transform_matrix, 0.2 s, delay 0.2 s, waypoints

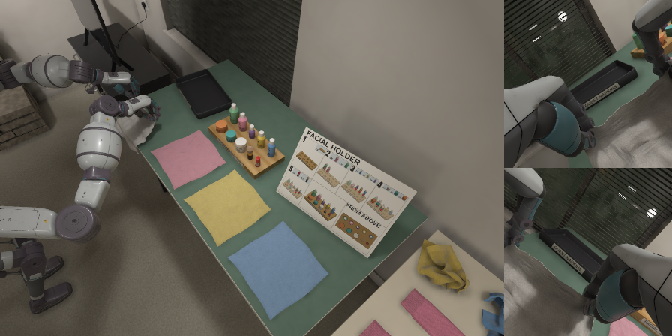R 914 -88 103, 29 4 -96, 94 16 30, 0, tips 17 53 153, 28 63 155, 6 66 155. L 915 97 104, 29 -5 -96, -94 17 -29, 0, tips 20 -50 153, 31 -64 155, 5 -62 154. Base. Camera 664 -1179 1054, 36 48 -80, 79 -61 -1
right matrix: -0.167 0.942 0.293 0.914 0.986 0.161 0.044 -0.088 -0.006 0.296 -0.955 0.103; gripper: 0.000; thumb: 0.017 0.053 0.153; index: 0.028 0.063 0.155; middle: 0.006 0.066 0.155
left matrix: -0.173 -0.943 0.286 0.915 -0.985 0.165 -0.050 0.097 0.000 -0.290 -0.957 0.104; gripper: 0.000; thumb: 0.020 -0.050 0.153; index: 0.031 -0.064 0.155; middle: 0.005 -0.062 0.154
base: 0.000 0.000 0.000

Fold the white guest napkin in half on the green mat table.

right matrix: -0.165 0.942 0.292 0.964 0.986 0.160 0.042 -0.088 -0.007 0.295 -0.956 0.053; thumb: 0.024 0.076 0.144; index: 0.029 0.045 0.147; middle: 0.006 0.057 0.151
left matrix: -0.167 -0.943 0.288 0.965 -0.986 0.160 -0.048 0.096 0.000 -0.293 -0.956 0.049; thumb: 0.024 -0.075 0.143; index: 0.029 -0.044 0.147; middle: 0.006 -0.055 0.150
